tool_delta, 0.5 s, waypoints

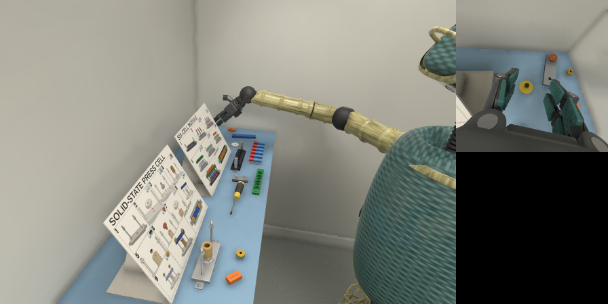R -21 594 1496, -59 73 34, 50 1 87, 60. Base. Camera 737, 2 47 88, 100 -3 0

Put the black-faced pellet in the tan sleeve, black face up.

R497502551499501501500 B500500500
